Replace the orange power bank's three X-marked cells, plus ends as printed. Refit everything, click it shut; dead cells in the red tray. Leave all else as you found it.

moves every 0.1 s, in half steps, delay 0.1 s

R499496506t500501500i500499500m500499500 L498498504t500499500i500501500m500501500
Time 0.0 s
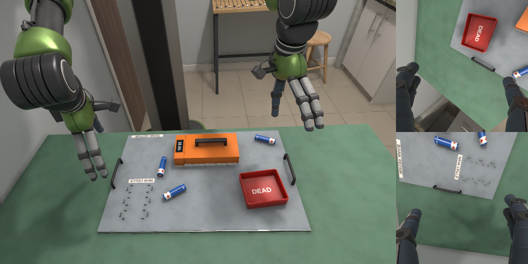C544 R437598340500600500528500404126t500425646i512574647m488574647e420512402 L550590351513588454476548584126t500575645i512426647m488426647e522527445

R505498503497494496500t500509500i500491500m500491500 L495500502497506501500t500491500i500509500m500509500
R517502497492484489500t500512500i500488500m500488500 L489504504496518500500t500488500i500512500m500512500
R536506491485468481500t500511500i500489500m500489500 L477510507490536502500t500489500i500511500m500511500
R556508485477452473500t500510499i500490499m500490499 L463518511484554501500t500489500i500511500m500511500
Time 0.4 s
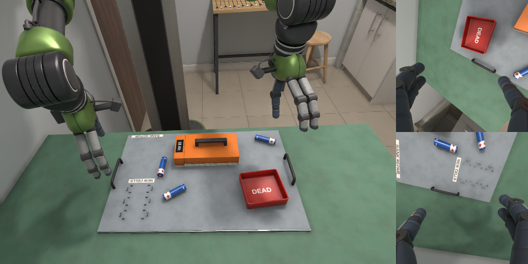C544 R440599339506600496536495407108t500436646i512562647m488562647e420515404 L548591351508587451484550585109t500564646i512438647m488438647e522529447

R574506485471434468500t500511500i500489500m500489500 L450520520480572499500t500489500i500511500m500511500
R584506492467420466500t500511500i500489500m500489500 L440524531479586497500t500489500i500511500m500511500
R589504505467412468500t500512500i500488500m500488500 L431524542480596495500t500489500i500511500m500511500
R589502519467406473500t500511500i500489500m500489500 L426524551482598491500t500489500i500511500m500511500
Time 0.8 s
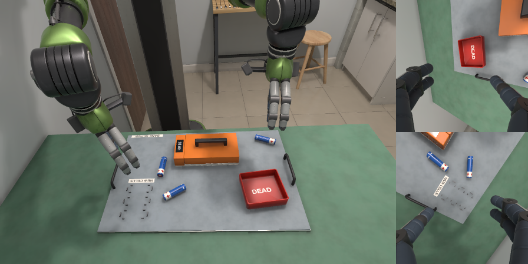C544 R455601336529595487569469435083t500449646i512549647m488549647e422523412 L537595355482580443525560576084t500551646i512450647m488450647e519537457

R584504537468404478500t500511500i500489500m500489500 L426522562483600489500t500489500i500511500m500511500
R578506554470402483500t500505500i500496500m500496500 L424522570485600486500t500489500i500511500m500511500
R571510570472400489500t500518497i500486498m500486498 L425522577486600484500t500489500i500512500m500512500
R564512583471400495500t500504499i500497499m500497499 L427522582489598481500t500488500i500512500m500512500
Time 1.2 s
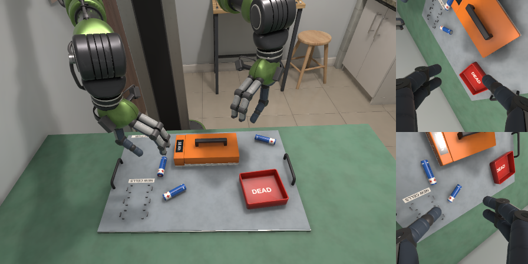C544 R470602344547588493588453491060t500461645i512539647m488539647e423533424 L523599367456578455567562541057t500538646i512463647m488463647e514544469

R556516596473400500500t500517497i500486498m500486498 L433520587491598478500i500508500m500508500
R546518607473400505500t500494501i500504501m500504501 L438520590492598476500t500489497i500508498m500508498
R535522615475400510500 L443518590491598473500t500496500i500504500m500504500
R525524619476400513500i500507501m500507501 L449518591492598471500t500491498i500507499m500507499
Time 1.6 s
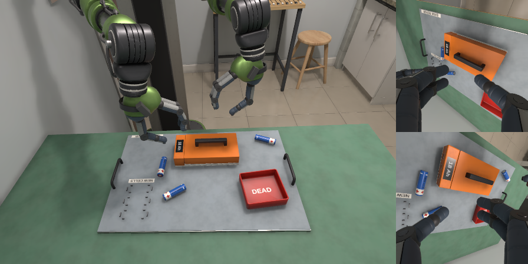C544 R479605362544589508575458551053t500465645i512535646m488535646e421542440 L512603383448583480585551490036t500526645i512473646m488473646e510548481

R513524620474400516500 L456516590493596470500t500481494i500515496m500515496
R501522621472402520500 L464514587493596468500t500496499i500503499m500503499
R491518618472402522500 L473510583494594466500t500507502i500496501m500496501
R482514616472404526500 L480506577495594464500
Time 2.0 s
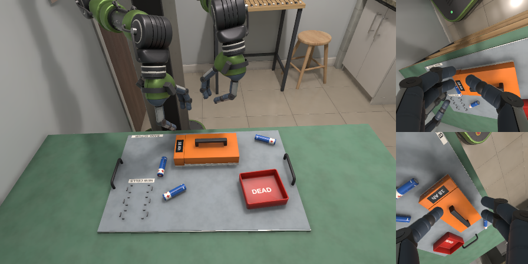C544 R480609384525596514534477591059t500461645i512538647m488538647e415549457 L505606398461592505572533439022t500519643i512479645m488479645e506551493

R476508604472410526500 L486502569493588463500
R474504590473418524500 L492498558495582464500
R476498568477434520500 L496496545494566471500
R480496550481450515500 L501494530495548478500
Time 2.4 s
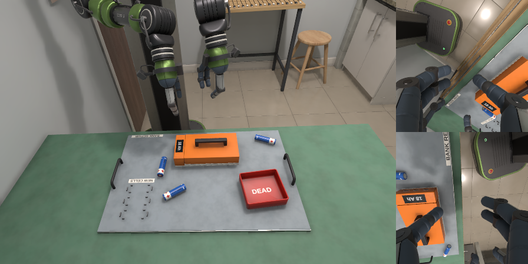C544 R476610400504600505485496599059t500461645i512538647m488538647e405552470 L504606409488598515539518410034t500526645i512475646m488475646e505552504

R486496529488470510500 L502496519498530486500
hold
hold
hold
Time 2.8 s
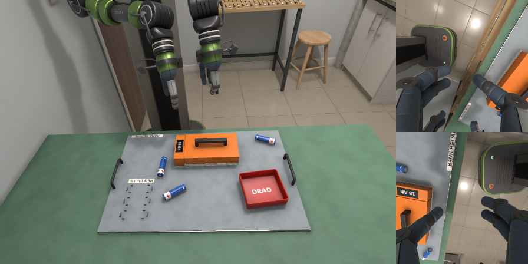C544 R474610403500600500472500596059t500461645i512538647m488538647e401552473 L505606412496599515527515405034t500526645i512475646m488475646e505552506

hold
hold
hold
R498500504
R497498505 L498498504
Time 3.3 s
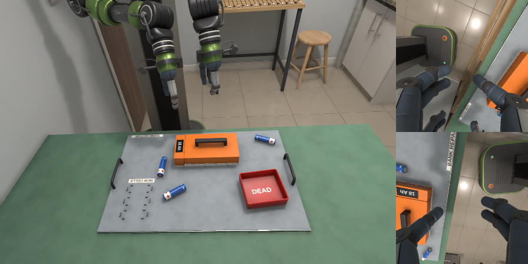C544 R474610403500600500473499596059t500461645i512538647m488538647e401552473 L505606412496599515527516405034t500526645i512475646m488475646e505552506

L498498504
hold
hold
B501501499
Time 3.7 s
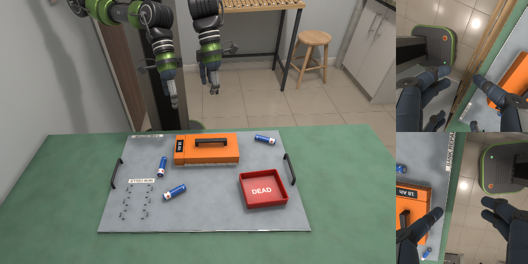C544 R474610404500600501473499596059t500461645i512538647m488538647e401552474 L505606412496599515527516405034t500526645i512475646m488475646e505552507

B507506491
B518514477
B530523462
B540529451
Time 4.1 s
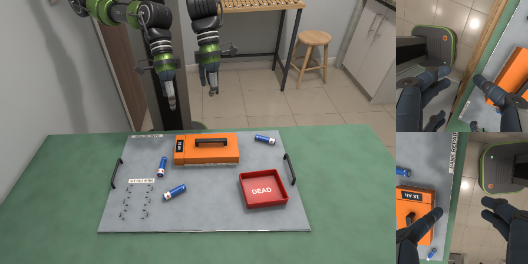C544 R473609398500600500479500598059t500461645i512538647m488538647e406552471 L504605404497599515521515403034t500526645i512475646m488475646e512552497

B545533445
B547534443
B544532446
B537527453
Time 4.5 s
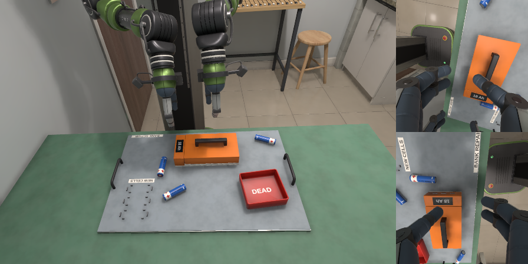C544 R475610380500600501494499600059t500461645i512538647m488538647e416552465 L507606381499599516507516401034t500526645i512475646m488475646e524552477

B527520465
R492496511 B516511479
hold
hold
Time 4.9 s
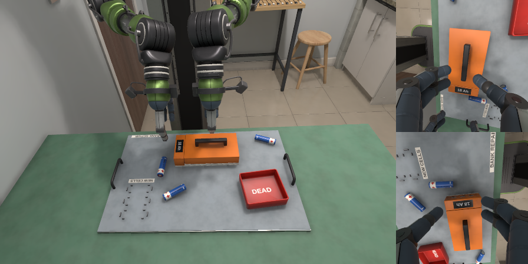C544 R472610370500600501503499600059t500461645i512538647m488538647e423552459 L504606368500599516498516401034t500526645i512475646m488475646e532552459

hold
hold
hold
hold
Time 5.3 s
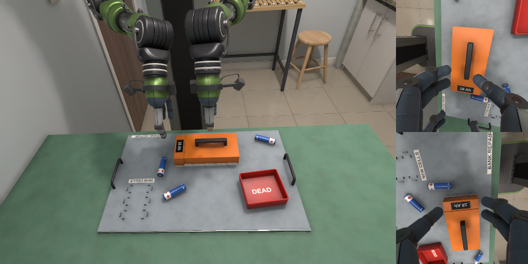C544 R471610371500600500503500600059t500461645i512538647m488538647e423552459 L503605370500599515498515401034t500526645i512475646m488475646e532552459

hold
hold
hold
hold
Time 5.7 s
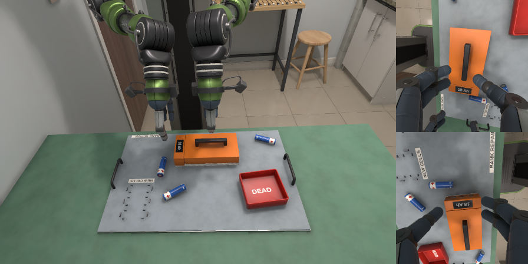C544 R472610370500600501503499600059t500461645i512538647m488538647e423552459 L504606369500599516498516401034t500526645i512475646m488475646e532552459

hold
hold
R508516499500494500500 L500518500
R516534498500488500500 L500540502
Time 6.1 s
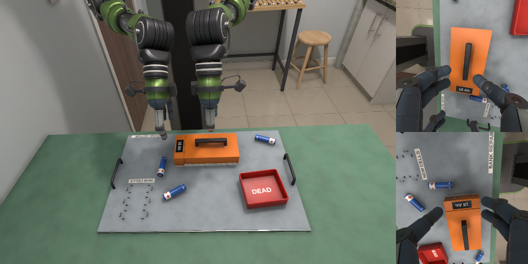C544 R472610370500600501502499600059t500461645i512538647m488538647e424552459 L504606369500599516498516401034t500526645i512475646m488475646e532552459

R529560498500480500500 L499570504
R535574497498474500500 L497588504498498500500
R529572498498478500500 L497584504
R518558501498486498500 L498566502
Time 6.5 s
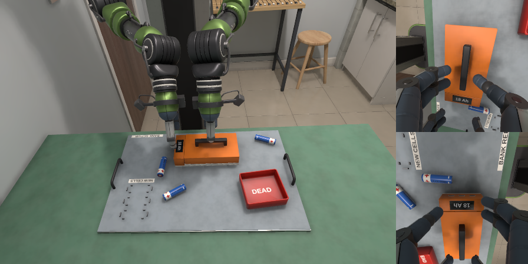C544 R477622370499600500489500599059t500461645i512538647m488538647e426552456 L503620369500599515499515401034t500526645i512475646m488475646e532552459

R508534501 L500538502
hold
hold
hold
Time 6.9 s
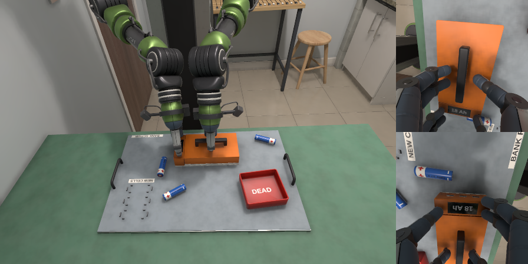C544 R478627369500600500486500599059t500461645i512538647m488538647e426552455 L503625369500599515499515401034t500526645i512475646m488475646e532552458

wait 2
R500500502
L500498500
R500500500
hold
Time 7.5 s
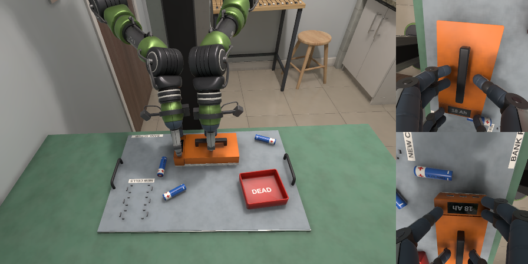C544 R478627369500600500486500599059t500461645i512538647m488538647e426552455 L503625369500599515499515401034t500526645i512475646m488475646e532552458

hold
hold
R499502504500500502500 Lt500496500i500503500m500503500
R499504506 Li500504500m500504500
R499506504 Lt500495500i500504500m500504500
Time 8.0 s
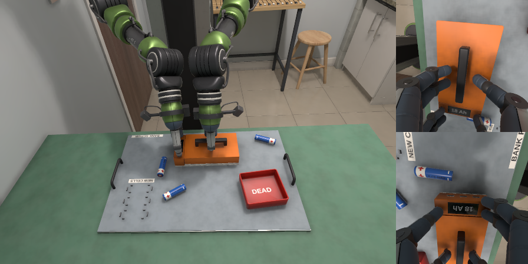C544 R478627369500600500486500599059t500461645i512538647m488538647e427552455 L503625369500599515499515401030t500523645i512477646m488477646e532552458

R497508504 L500500502t500495500i500504500m500504500
R498512502 Lt500496500i500504500m500504500
R497516504 Lt500495500i500504500m500504500
R497518504 Lt500496500i500504500m500504500
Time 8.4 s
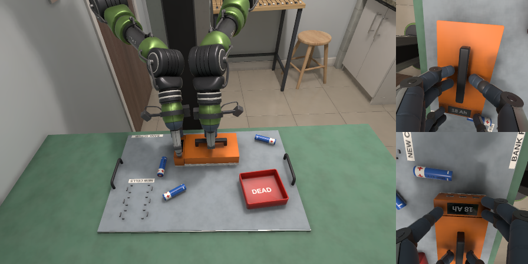C544 R479627369500600500486500599059t500462645i512538647m488538646e427551455 L503625369500599515499515401020t500518645i512481646m488481646e532552458

R497522504m500500501 Lt500496500i500504500m500504500
R497524504t500498501 Lt500495500i500504500m500504500
Rm500499502 Lt500500501i500504500m500504500
R497524506 Lt500501500i500504500m500504500
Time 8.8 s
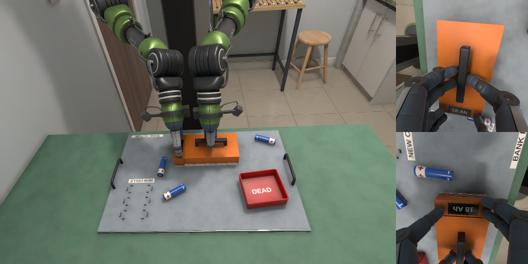C544 R479628369500600499486501599059t500463645i512538647m488539645e427551454 L503625369500599515499515401013t500516646i512486647m488486647e532552458

Rt500497501 Li500504500m500504500
Rt500496501 Lt500491497i500504499m500504499
Rm500498503 Lt500477489i500513494m500513494
Rt500496501 Lt500467480i500522488m500522488
Rm500498503 Lt500466478i500525486m500525486
Rt500495501m500498503 Lt500467479i500525486
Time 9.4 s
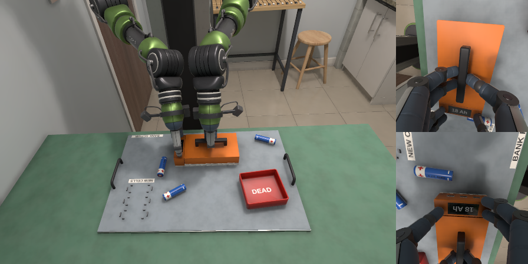C544 R479627369500600500486500599059t500462645i512538647m488539646e427551454 L503625369500599515499515401008t500512644i512488646m488488646e532552458

R497526506 Lt500468480m500525486
L500496498
Rt500495501m500498502 L500494498
L500490498
Rt500494501 L500488498
L500486498
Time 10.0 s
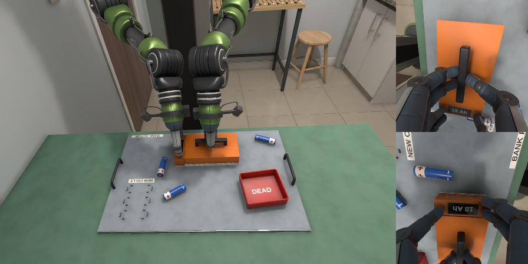C544 R479627369500600500486500599059t500462645i512538647m488539646e427552454 L503625369500599515499515401007t500512644i512488646m488488646e532552458

Rm500497502 L500486498
hold
Rt500494501 L502498498
hold
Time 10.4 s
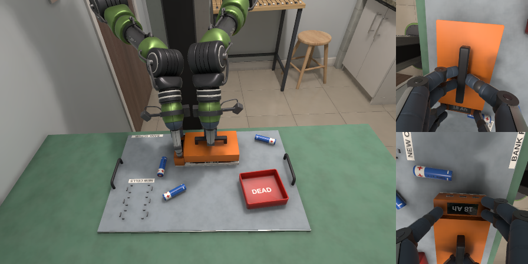C544 R479627370500600500486500599060t500461646i512538647m488538646e427551454 L503623369500599515499515401007t500512644i512488646m488488646e532552458

hold
hold
Rm500499502
hold
L501502496t500469481i500526486m500526486
L501502494
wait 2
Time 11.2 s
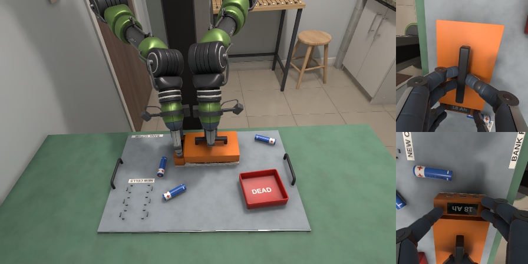C544 R479627369500600500486500599060t500461646i512538647m488538646e427551454 L503623369500599515499515401007t500512644i512488646m488488646e532552458

hold
R500500498500500500500
hold
Rm500500502
Rt500502500m500500501
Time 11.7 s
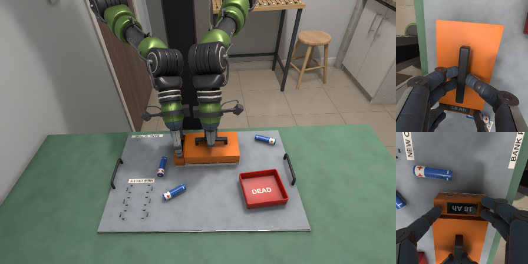C544 R479627369500600501485499599065t500456646i512538647m488538648e427552454 L504623368500599515499515401007t500512644i512488646m488488646e532552458

Rt500504499
R499504504t500504499m500498500
R500498502500500500500t500503499m500498499
hold
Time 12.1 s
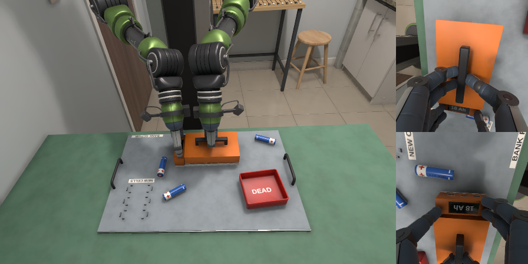C544 R479627369500600501485499599061t500460646i512538647m488538648e427552454 L504623368500599515499515401007t500512644i512488646m488488646e532552458

Rm500499499
Rm500501499
hold
hold
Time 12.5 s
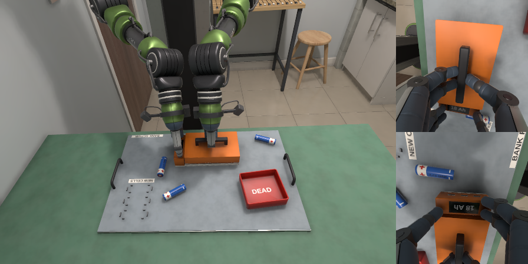C544 R479627369500600501485499599059t500461645i512538647m488537647e427552454 L504623368500599515499515401007t500512644i512488646m488488646e532552458

Rt500491500i500509500m500509500 L500498502t500474486i500523488m500522488
Rt500483500i500517500m500517500 L501498504t500477489i500520490m500520490
Rt500479500i500521500m500521500 L501494504t500480491i500518492m500518492
L501490504498500500500t500481492i500516493m500516493
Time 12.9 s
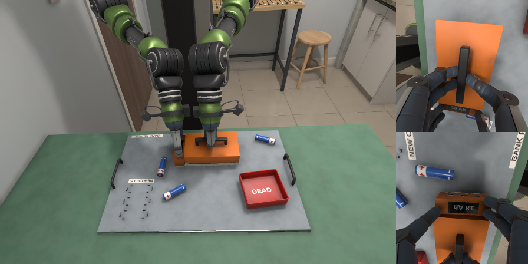C544 R479627369500600501485499599082t500450646i512549647m488549647e427551454 L504623368500599515499515401008t500513645i512488646m488488646e532552458

Rt500493500 L499486504t500482492i500515493m500515493
L499484504t500483493m500514494
R497504504 L500482502i500514494m500513494
R497512508498500502500 L500482502t500484493i500513494
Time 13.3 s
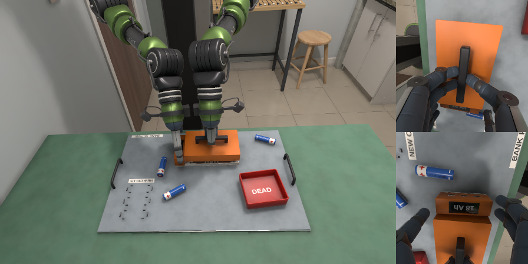C544 R479627369500600501485499599104t500439646i512560647m488560647e427551454 L504621369500599514499514401008t500514645i512488646m488488646e532552459

R497502508 L500476502
R501476506 L502466502m500512495
R514460502500502500500 L518462503500492500500
R534464501500504500500 L542470502500482500500t500484494i500512495
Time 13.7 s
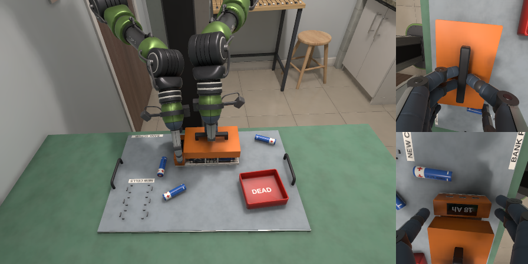C544 R479626370500600500486500599104t500439646i512560647m488560647e426552455 L504616369500599514499514401009t500514645i512488646m488488646e532552460

R561480499500504500500 L579482502498468500500
R583496498500506500500 L613494501498456500500
R583506498 L639502501498446500500
R571508498500504500500 L652504498498440500500
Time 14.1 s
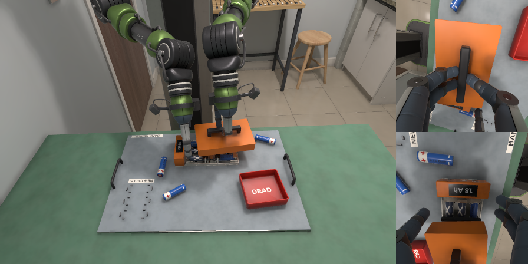C544 R489623369500600500489500599104t500439646i512560647m488560647e433550449 L519613369497599513519513403009t500514646i512488646m488488646e533552464

R544506501 L660506500498436498500
L661504502498434498500
L661504502500434498500
L661504502500434498500
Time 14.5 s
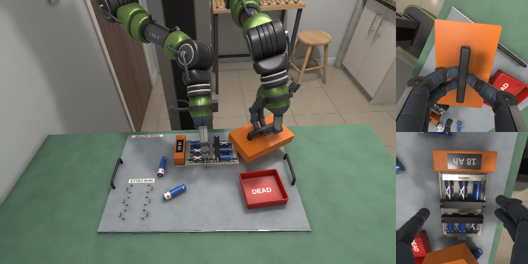C544 R497624369499600500490500599104t500439646i512560647m488560647e436550447 L547615368492599510555513417009t500514646i512488646m488488646e532552462

L658510499502436498500
L654522501502438500500
L630540499502448500500
L597560500502462498500
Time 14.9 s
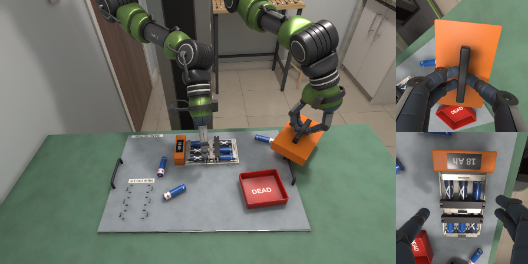C544 R497624369500600500490500599104t500439646i512560647m488560647e436550447 L575617368487599507582515445009t500514646i512488646m488488646e535552452

L556566502502478498500
L526558502500490498500
L506538501
hold
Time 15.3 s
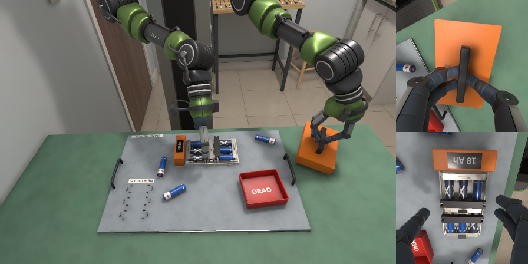C544 R497624369500600500490500599104t500439646i512560647m488560647e436550447 L585627368486599507589515456009t500514646i512488646m488488646e538551447

L498506502
hold
hold
L500498502
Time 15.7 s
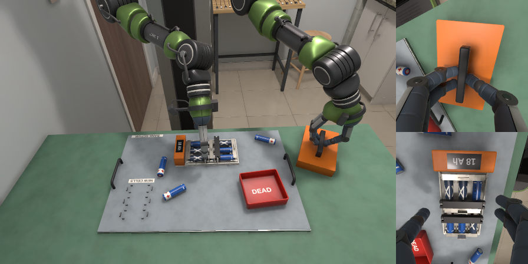C544 R497624369500600500490500599104t500439646i512560647m488560647e436550447 L585630368487599506589514457009t500513645i512487646m488487646e538551447

hold
hold
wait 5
R500516500500502500500t500501500i500499500m500499500 Lt500487494m500512495
R502532500t500503500i500498500 L498496502t500494498i500506498m500505498
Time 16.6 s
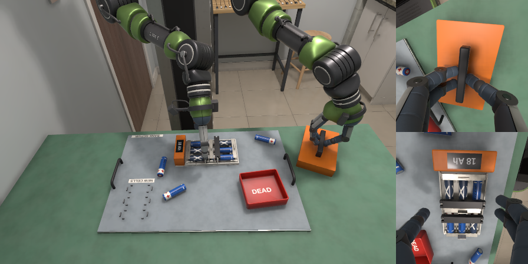C544 R497624369500600500490500600104t500439646i512560647m488560647e437550447 L585630368487599506589514457009t500513645i512487646m488487646e538551447

R502542500t500509501i500494501m500494501 L498488502t500501500i500499500m500499500
R500540500t500503500i500498500m500498500 L498478502t500502500i500498500m500498500
R500528500t500498500i500501500m500500499 L498462502t500503500i500497500m500497500
Rm500502499 L498448502t500503500i500496500m500496500
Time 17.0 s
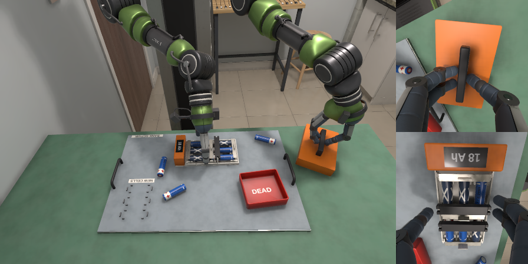C544 R498631369499600501491499600095t500445646i512557647m488557647e438549445 L585627368487599506589515457013t500515646i512485646m488485646e538551447

L498448502t500507500i500493500m500493500
L498460502
L498476502
hold
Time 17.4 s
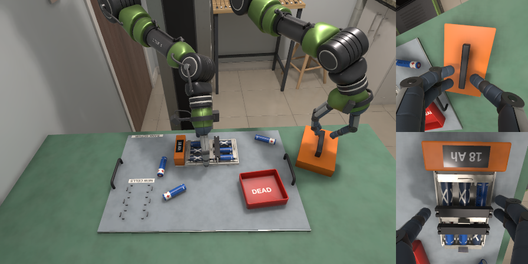C544 R498632369499600500491500600100t500441646i512559647m488558646e439549444 L585619368487599506589514457026t500522646i512479646m488479646e537551448

L500496502
hold
hold
hold
hold
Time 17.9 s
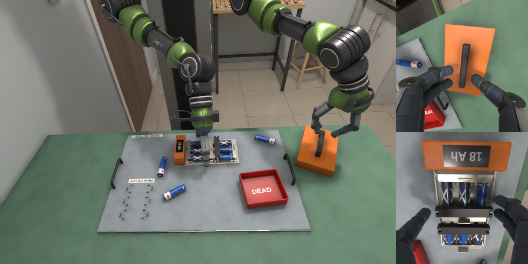C544 R498632369499600500491500600100t500441646i512559647m488558646e439549444 L585619368487599506589515457027t500523646i512478646m488478646e537551448

R495498503 L497496504
L495496505
L495496505
R498498502
hold
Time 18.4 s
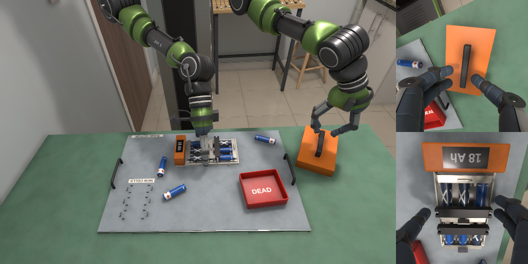C544 R497632369499600500491500600100t500441646i512559647m488558646e438549445 L585618368487599506589515457027t500523646i512478646m488478646e537551449

hold
Rt500504500i500496500m500495500
Rt500511500i500489500m500488500
Rt500511500i500489500
Rt500501500i500498500m500499500
Rt500501500i500501500m500496501
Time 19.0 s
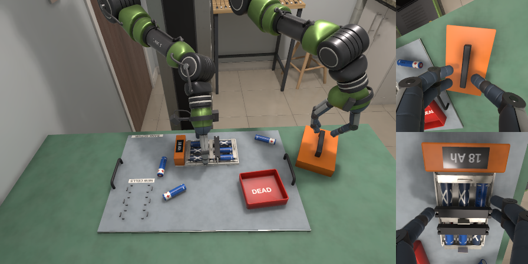C544 R497632369499600500491500600085t500449646i512549647m488552646e438549445 L585619368487599506589515457027t500523646i512478646m488478646e537551449

Rt500508501i500497501m500491501
Rt500516500i500490501m500486501
Ri500491500m500486500
Rt500515498i500490499m500481499
